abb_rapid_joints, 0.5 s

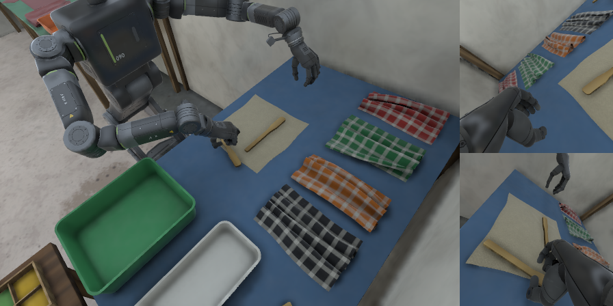R joints 68 22 -73 80 75 -56 -15, 531 11 32, 0 0 -100, 40 92 0, 15, tips 17 26 106, 17 69 108, 6 44 74, -10 40 66, -21 39 60. L joints 61 55 -49 79 64 -63 9, 600 391 101, 0 0 -100, -99 14 0, 35, tips 15 -22 125, 21 -71 126, 4 -71 125, -12 -72 122, -27 -74 109. Torso joints 273. Base. Camera 999 -369 740, -48 39 -79, 74 66 -12
T_ROB_R: MoveAbsJ [68.1,21.8,-73.4,80.2,74.5,-56.2,-14.5], vmax, fine, tool0;
T_ROB_R: g_MoveTo 15.2;
T_ROB_R: Set_thumb [16.6,25.8,106.0];
T_ROB_R: Set_index [17.2,68.5,107.7];
T_ROB_R: Set_middle [5.9,43.6,73.8];
T_ROB_R: Set_ring [-10.1,40.0,65.8];
T_ROB_R: Set_little [-21.5,39.0,60.0];
T_ROB_L: MoveAbsJ [60.9,54.8,-48.8,79.0,64.0,-62.8,8.7], vmax, fine, tool0;
T_ROB_L: g_MoveTo 34.5;
T_ROB_L: Set_thumb [14.9,-21.9,124.5];
T_ROB_L: Set_index [21.2,-71.4,125.6];
T_ROB_L: Set_middle [4.0,-71.5,125.4];
T_ROB_L: Set_ring [-12.2,-71.7,121.9];
T_ROB_L: Set_little [-27.3,-73.5,109.1];
Set_torso [273.3];
Set_base [0.0,0.0,0.0];

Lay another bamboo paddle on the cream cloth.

T_ROB_R: MoveAbsJ [67.1,21.4,-73.6,79.1,74.1,-55.2,-15.4], vmax, fine, tool0;
T_ROB_R: g_MoveTo 15.3;
T_ROB_R: Set_thumb [16.6,25.6,105.8];
T_ROB_R: Set_index [17.2,68.6,107.5];
T_ROB_R: Set_middle [5.9,43.7,73.8];
T_ROB_R: Set_ring [-10.4,40.5,66.0];
T_ROB_R: Set_little [-21.2,39.0,60.2];
T_ROB_L: g_MoveTo 34.7;
T_ROB_L: Set_thumb [15.1,-21.7,124.5];
T_ROB_L: Set_index [21.1,-70.7,125.6];
T_ROB_L: Set_middle [4.0,-70.7,125.4];
T_ROB_L: Set_ring [-12.1,-71.7,121.9];
T_ROB_L: Set_little [-27.3,-72.9,109.1];
